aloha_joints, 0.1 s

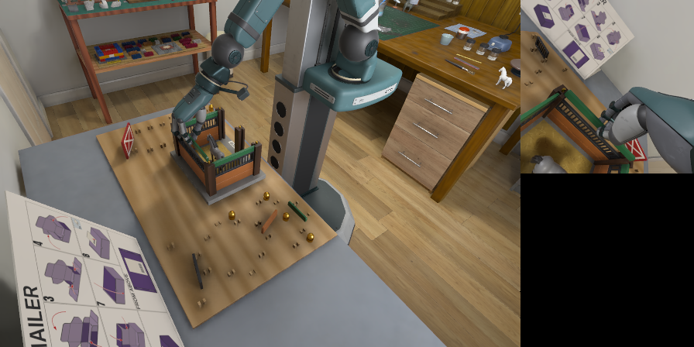R joints 93 26 114 2 -8, 45 -559 150, -8 -3 -100, 6 -100 3, 0, tips 15 38 124, 24 53 125, 5 53 125. Torso joints 607. Base. Camera 651 -785 653, -56 43 -70, 56 83 6
[1.617, 0.449, 1.983, 0.032, -0.133, 0.00, 0.015, 0.038, 0.124, 0.024, 0.053, 0.125, 0.005, 0.053, 0.125, 0.607, 0.000, 0.000, 0.000]

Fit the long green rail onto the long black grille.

[1.609, 0.454, 1.986, 0.024, -0.127, 0.00, 0.016, 0.057, 0.116, 0.021, 0.041, 0.120, 0.005, 0.045, 0.121, 0.607, 0.000, 0.000, 0.000]
